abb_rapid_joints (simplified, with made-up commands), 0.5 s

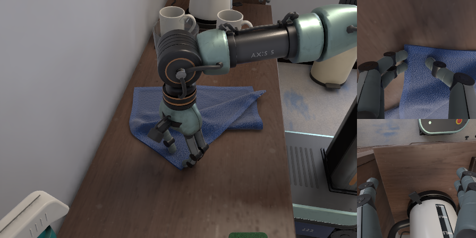R joints -14 0 124 0 -110 -90, 329 -237 906, 0 0 -100, 0 100 0, 126, tips 0 -75 146, 12 74 147, -12 74 147. L joints 24 25 56 23 -83 136, 509 466 823, -2 1 -100, 87 -50 -2, 29, tips 0 24 146, 12 -22 146, -12 -23 147. Torso joints 827. Camera 444 859 1323, 12 -70 -71, -99 -17 0
T_ROB_R: MoveAbsJ [-14.1,0.0,124.0,-0.1,-109.9,-90.0], v10, fine, tool0;
T_ROB_R: g_MoveTo 126.1;
T_ROB_R: Set_thumb [0.0,-74.9,145.6];
T_ROB_R: Set_index [11.5,73.6,146.7];
T_ROB_R: Set_middle [-11.5,73.6,146.7];
T_ROB_L: MoveAbsJ [23.8,25.5,55.7,22.5,-83.2,136.2], v10, fine, tool0;
T_ROB_L: g_MoveTo 29.1;
T_ROB_L: Set_thumb [0.0,23.6,145.6];
T_ROB_L: Set_index [11.5,-22.5,146.5];
T_ROB_L: Set_middle [-11.5,-22.6,146.6];
Set_torso [827.3];

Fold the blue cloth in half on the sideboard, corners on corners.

T_ROB_R: MoveAbsJ [-14.1,-0.1,123.9,-0.2,-109.9,-90.1], v10, fine, tool0;
T_ROB_L: MoveAbsJ [25.1,24.9,53.4,21.7,-82.6,135.7], v20, fine, tool0;
T_ROB_L: g_MoveTo 19.2;
T_ROB_L: Set_thumb [0.0,18.5,145.6];
T_ROB_L: Set_index [11.5,-17.4,146.5];
T_ROB_L: Set_middle [-11.5,-17.6,146.5];
